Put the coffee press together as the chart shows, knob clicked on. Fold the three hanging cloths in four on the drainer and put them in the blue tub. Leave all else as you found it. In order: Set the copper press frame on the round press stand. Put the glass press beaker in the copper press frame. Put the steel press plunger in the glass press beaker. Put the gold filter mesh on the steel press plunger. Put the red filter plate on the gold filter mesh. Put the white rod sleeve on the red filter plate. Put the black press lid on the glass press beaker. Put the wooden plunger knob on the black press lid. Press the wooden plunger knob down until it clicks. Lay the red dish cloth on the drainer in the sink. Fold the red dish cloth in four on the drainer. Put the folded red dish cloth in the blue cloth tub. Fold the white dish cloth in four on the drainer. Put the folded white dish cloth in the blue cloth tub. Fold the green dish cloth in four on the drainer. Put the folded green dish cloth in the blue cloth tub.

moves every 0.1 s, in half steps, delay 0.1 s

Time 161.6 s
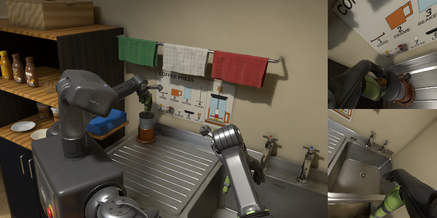C524 R563637428499600500582501558096t515488623i521606624m504606625r487607622l472604602e553626348 L482660615500600500483501402015t514468624i525441624m507435625r490457556l478458551e420631544

hold
L496508500t505473489i496512495m499514494
L496502499t501490498i498504499m500505499
L496500499t500501500i500499500m500499500
L496500499t500503500i501497500m500497500
Lt500504500i501495500m500495500
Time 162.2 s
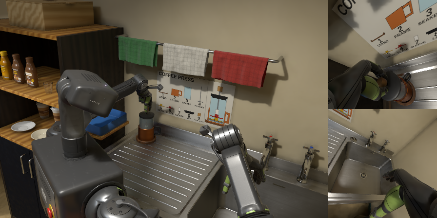C524 R563637428499600500582501558096t515488623i521606624m504606625r487607622l472604602e553626348 L481660615500600500483500402020t514471624i525438625m507433625r490457556l478458551e420631544

Lt501514500i501485501m500486500r500502504l501502503
Lt501512500i499486501m500490500l500501503
Lt501507500i498491500m499496500r500502506l500502505
Li498498500l500501503
Lr500500504l500500503
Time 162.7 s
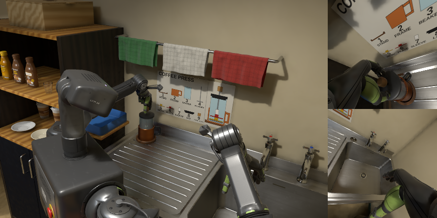C524 R563637428499600500582501558096t515488623i521606624m504606625r487607622l472604602e553626348 L481661615500600500483500401045t515483624i524424625m506423625r490459562l478460556e420631544

L499494497m500501500r500500502l500500502
L499480497r500500502
L499466497r500500502l501500501
L500458496l501500501
L500456496
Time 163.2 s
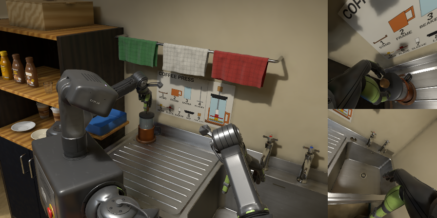C524 R563637428499600500582501558096t515488623i521606624m504606625r487607622l472604602e553626348 L481655616500600500483500401044t515483624i524424626m506424625r490459565l479460559e421629544

L499456497r500501501l500501501
L499464497
L499478497
hold
hold
